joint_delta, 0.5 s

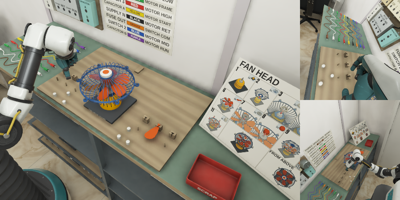R joints 17 20 115 48 -103 -32, 447 -228 150, -3 -3 -100, 59 80 -4, 34, tips 16 14 115, 15 82 118, 6 44 74, -10 40 66, -22 39 59. Torso joints 450. Base. Camera 18 -861 731, 60 35 -72, 52 -85 1

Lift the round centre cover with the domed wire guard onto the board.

R522616492492576694498t499501497i500495493m500500500r500500499l500500501 B500500500
